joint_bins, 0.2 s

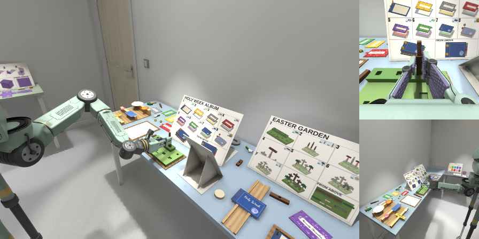R joints -36 103 113 126 -7 -83 65, 815 -141 892, 98 0 -20, 0 -100 0, 13. Torso joints 619. Base. Camera 307 -762 1439, 62 64 -46, 73 -68 2

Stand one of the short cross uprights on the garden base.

128 127 129 128 129 128 128 0 128 128 128 128
